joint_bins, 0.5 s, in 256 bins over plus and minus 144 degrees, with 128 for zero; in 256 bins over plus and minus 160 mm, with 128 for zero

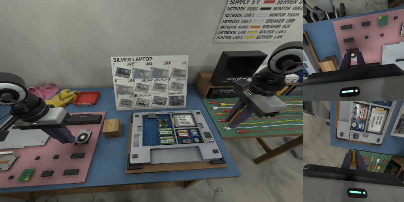R joints 124 65 -123 115 -78 83 132, 400 -315 965, 0 0 -100, 100 6 0, 17. L joints 102 78 -106 125 -90 85 50, 355 334 913, 1 -1 -100, -5 100 -1, 19. Torso joints 362. Base. Head 0 45. Camera 151 0 1333, 71 0 -71, 0 -100 0

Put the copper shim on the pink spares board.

128 128 128 128 128 128 128 0 127 144 131 123 126 131 107 29 128 128 128 128 128 128
